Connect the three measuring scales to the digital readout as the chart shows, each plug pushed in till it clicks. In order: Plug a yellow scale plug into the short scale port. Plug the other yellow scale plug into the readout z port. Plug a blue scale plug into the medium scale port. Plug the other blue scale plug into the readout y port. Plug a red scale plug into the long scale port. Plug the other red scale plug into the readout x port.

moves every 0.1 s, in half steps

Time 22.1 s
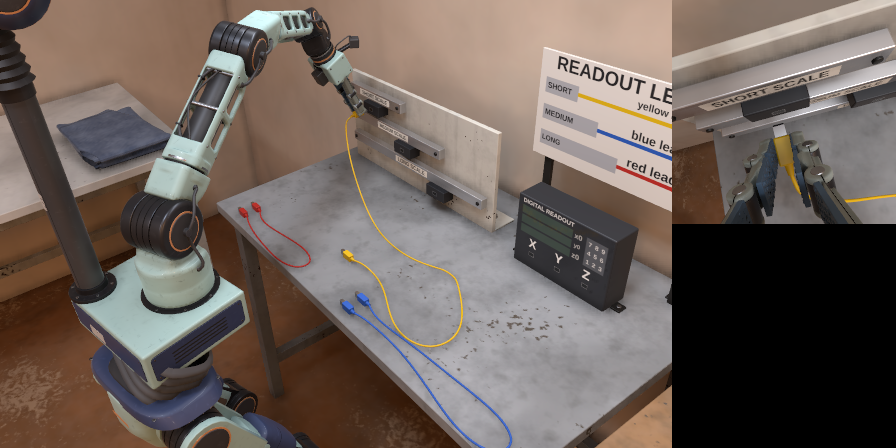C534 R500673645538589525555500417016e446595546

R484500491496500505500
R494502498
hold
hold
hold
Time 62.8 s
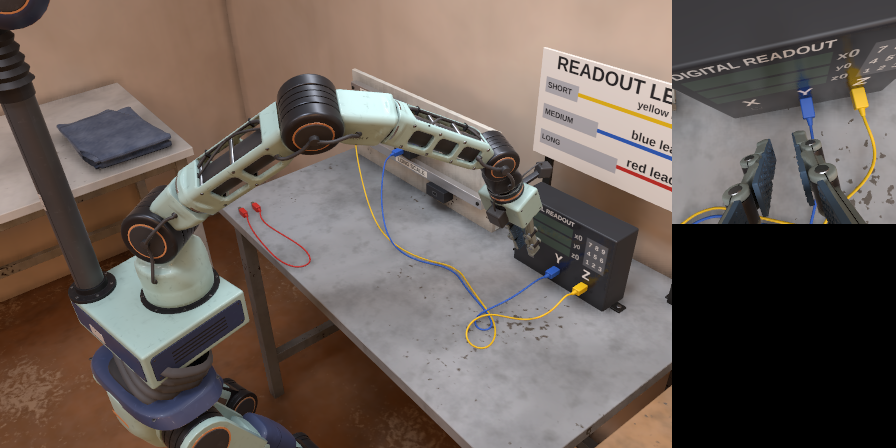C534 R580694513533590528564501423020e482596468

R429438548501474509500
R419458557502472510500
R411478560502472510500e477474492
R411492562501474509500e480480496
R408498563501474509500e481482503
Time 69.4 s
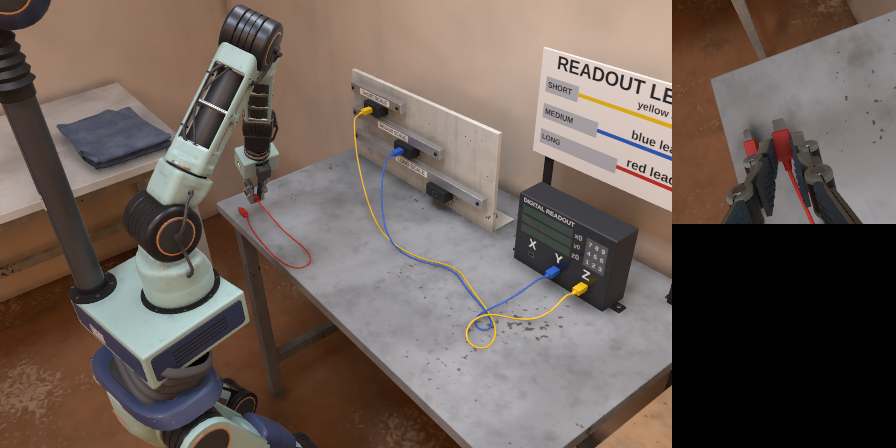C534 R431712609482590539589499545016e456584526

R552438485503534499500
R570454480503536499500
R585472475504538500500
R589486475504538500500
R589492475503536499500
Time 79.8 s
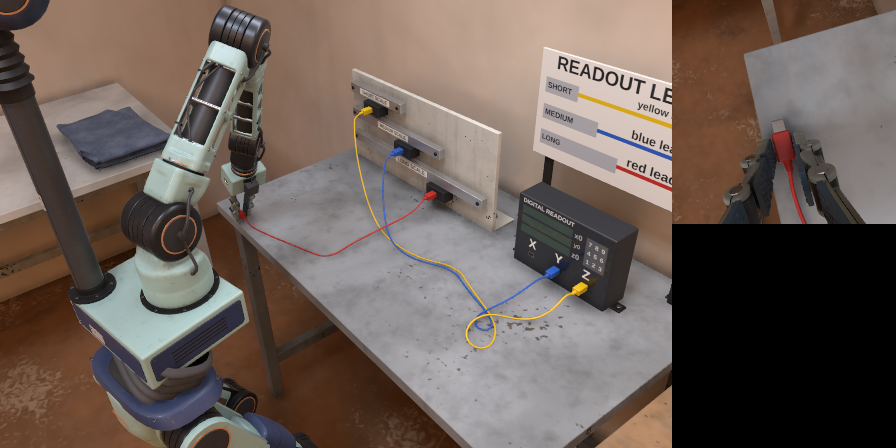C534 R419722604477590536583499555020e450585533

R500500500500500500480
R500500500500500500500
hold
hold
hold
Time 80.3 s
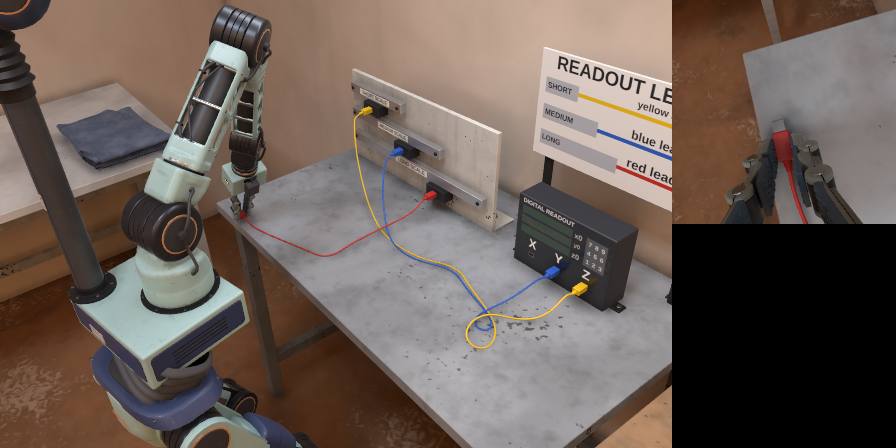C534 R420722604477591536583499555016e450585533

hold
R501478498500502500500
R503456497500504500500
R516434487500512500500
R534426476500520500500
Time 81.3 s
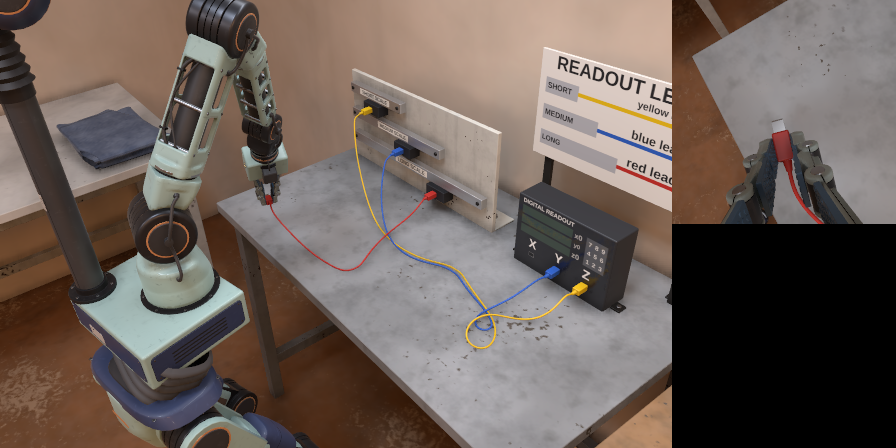C534 R444703587489590543596499527016e449570506

R587498439500526500500
R589496438501526498500
R587496439501526498500
R589496438501526498500
R589496438502526501500
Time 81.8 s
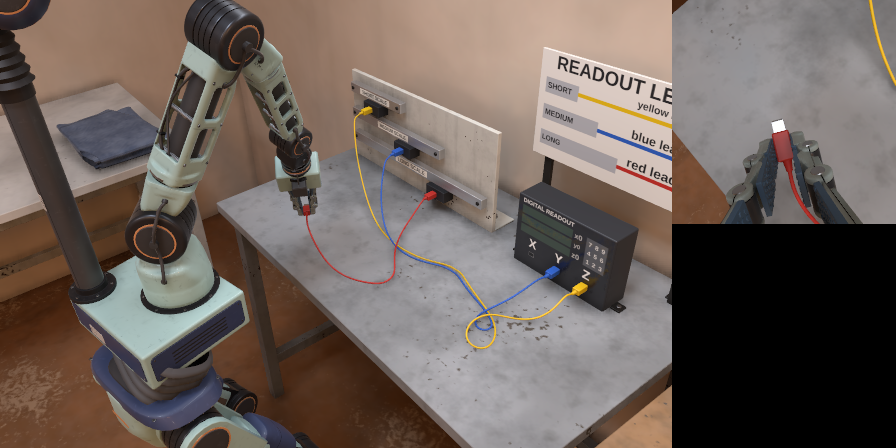C534 R468702569501589545600498503016e452569489

R586496441502526501500
R587496439501526498500
R589496438501526498500
R587496439500526500500
R587496439500526500500
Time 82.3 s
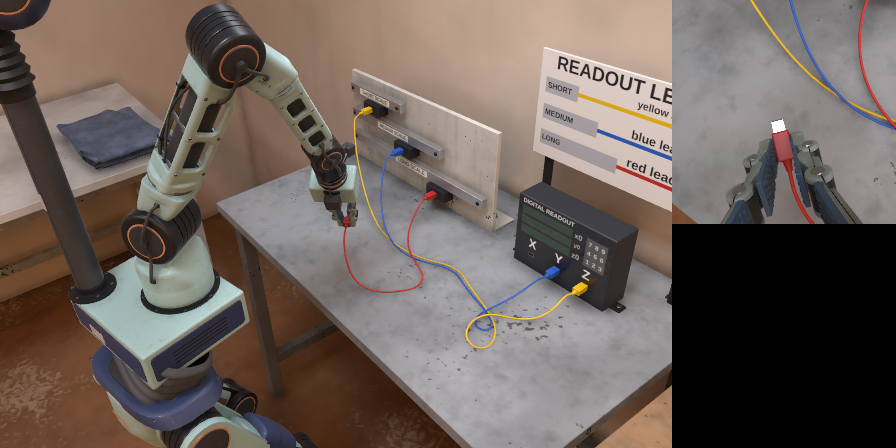C534 R492701552511588545598499478016e455570475

R587496439501526498500
R588496437501526498500
R589496438501528498500
R589496438501528498500
R591498439501526498500
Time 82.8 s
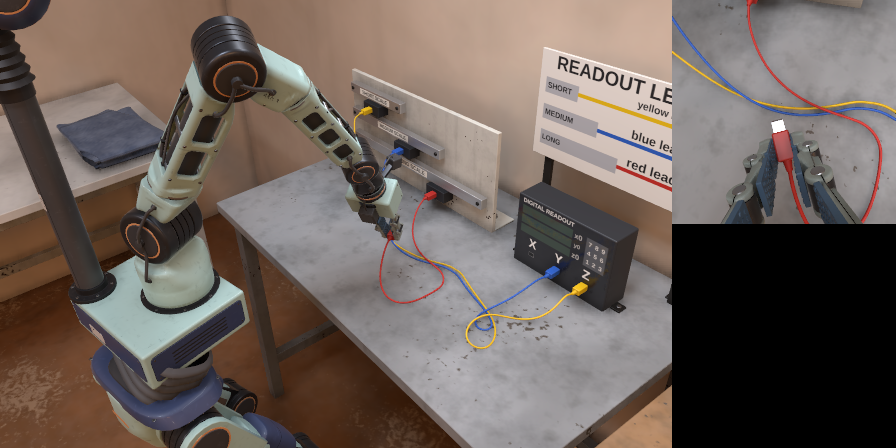C534 R516700535523588542589498454016e456572467

R591504445500526500500
R596508449500528500500
R595514456501526498500
R595520460501526498500
R599526466501528498500
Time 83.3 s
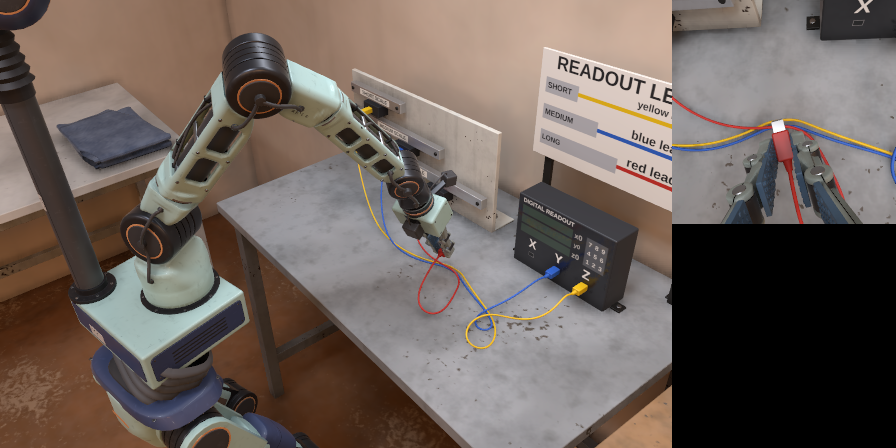C534 R543704522532587536575500434016e465579466

R598530474501526498500
R599532481501526498500
R598532490501526498500
R596530504502524496500
R583526520500520496500
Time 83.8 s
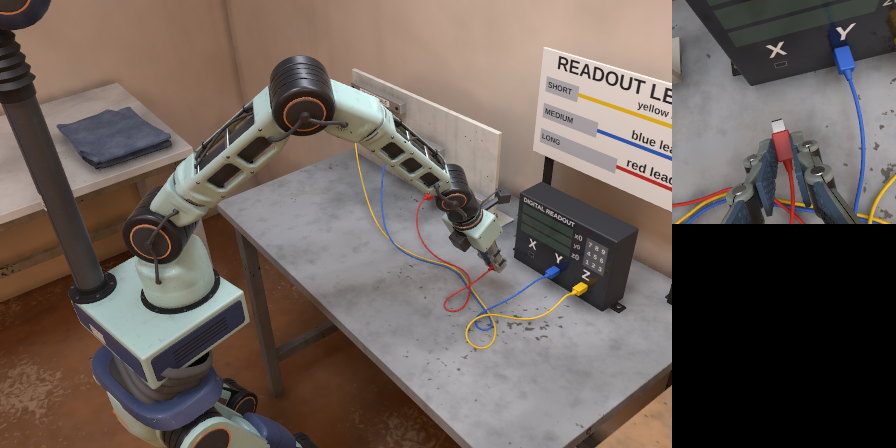C534 R569712518540587529558501418016e479591474

R563518525499512497500
R540510524
R518504514
R504502506
hold
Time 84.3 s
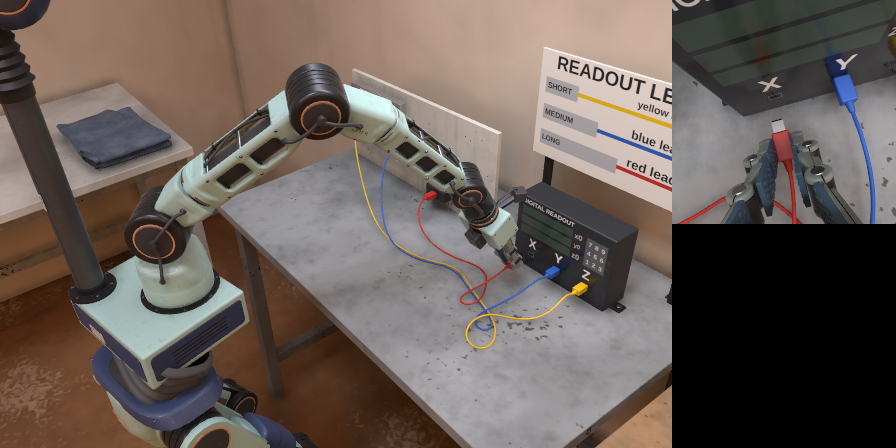C534 R577714522542587527555499416016e484597482

hold
hold
hold
R517498507
R531498513
R532500516
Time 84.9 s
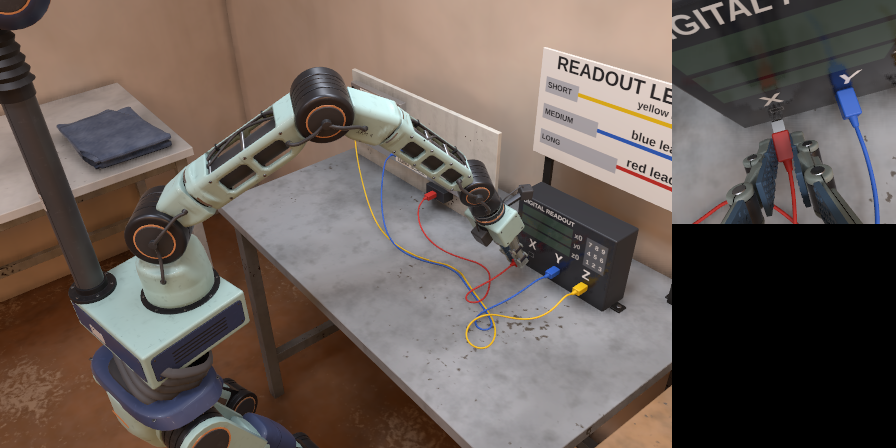C534 R581714524542587527555500417016e486599483

R525500513
R523500512
R521500513
R523498517
R525498517
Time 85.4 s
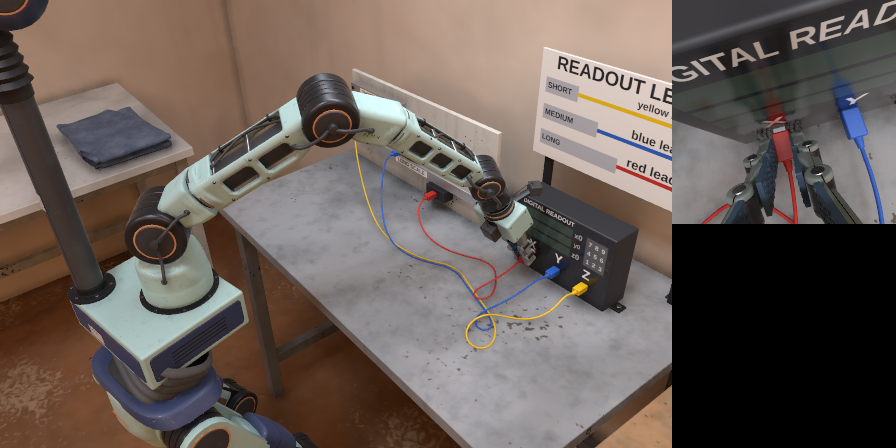C534 R585714527540588527555500417016e488603487

R523498516
R517498512
hold
hold
R507500505
R498500499
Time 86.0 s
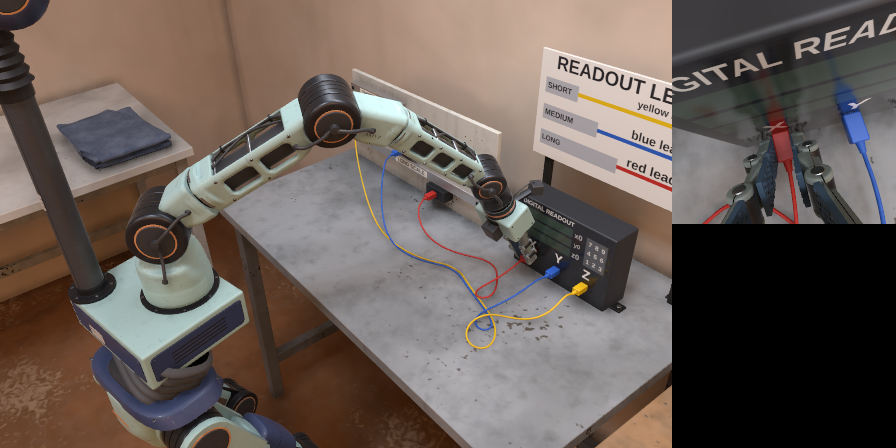C534 R586715527541587527555500417016e489604487

R496498498
R496498498
hold
hold
R496498498500500500514
hold
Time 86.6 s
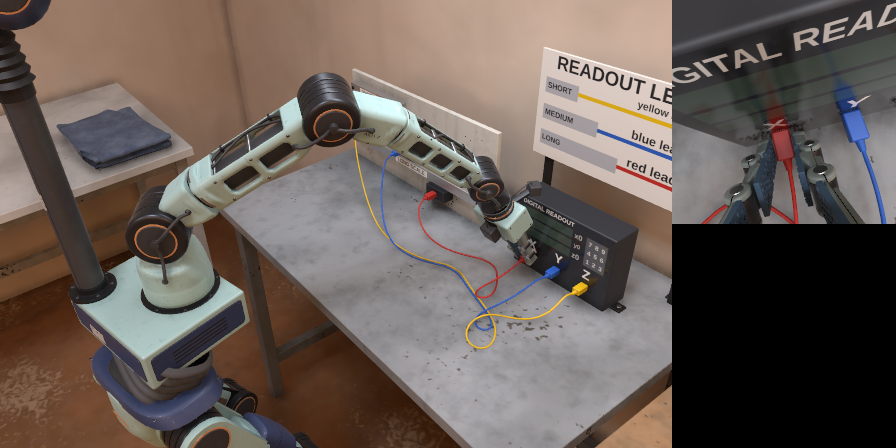C534 R585714527542587527555499417024e488603486

hold
hold
R493494495
R479482487
R463466475500500500506
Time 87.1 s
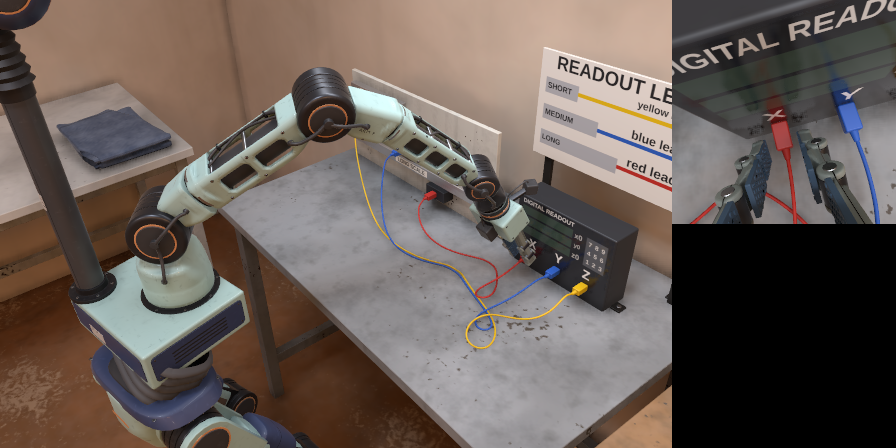C534 R582712525542587527555499416031e486600485

R448450465
R438438456500500500518
R435432455
R436434455501500503523
R441436460
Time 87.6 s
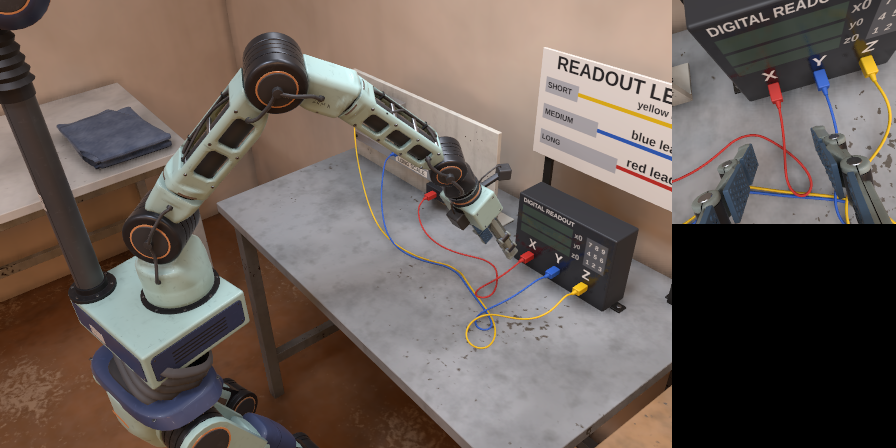C534 R565694513543586527554499416063e471582476

R450446465499500502512
R463460475
R479478487
R493492495
hold
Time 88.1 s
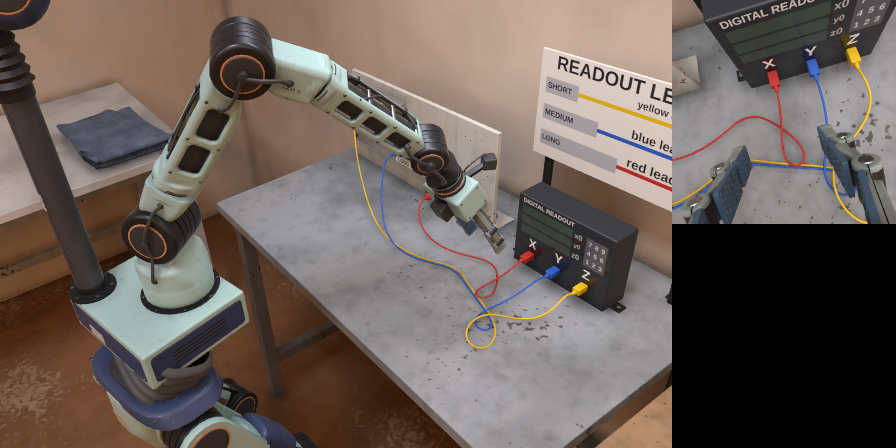C534 R558687509542586527555499416070e460574472

hold
hold
hold
hold
hold
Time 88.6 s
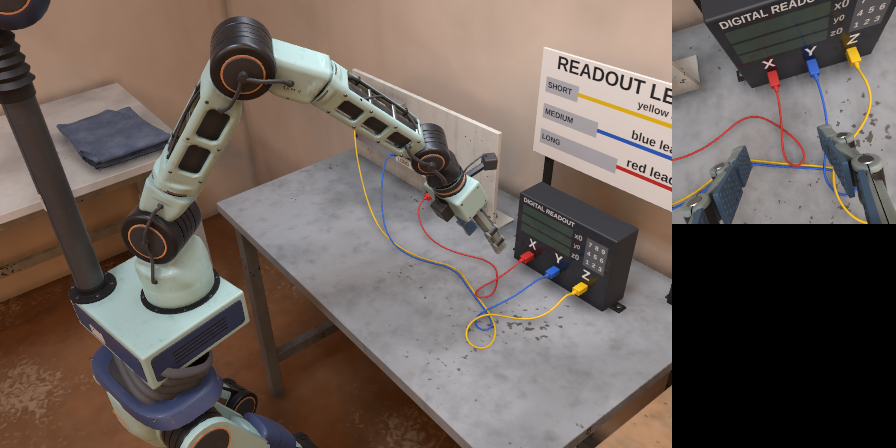C534 R558687509542587527555499416070e460574472

hold
hold
hold
hold
hold
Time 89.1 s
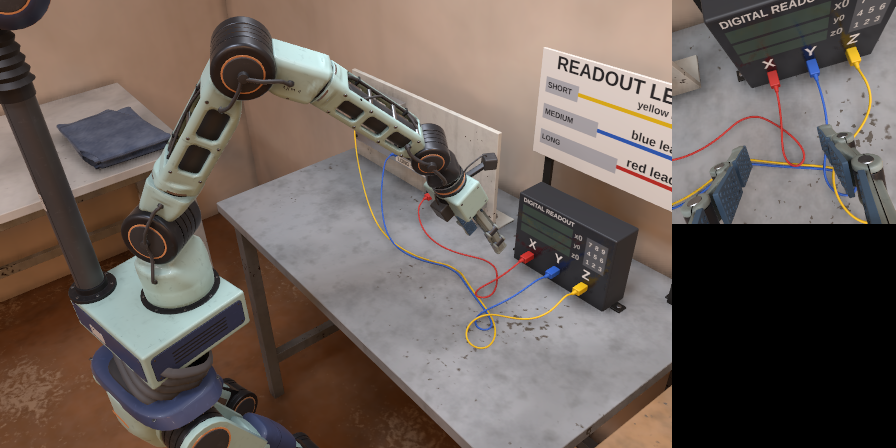C534 R558687509542587527555499416070e460574472

done
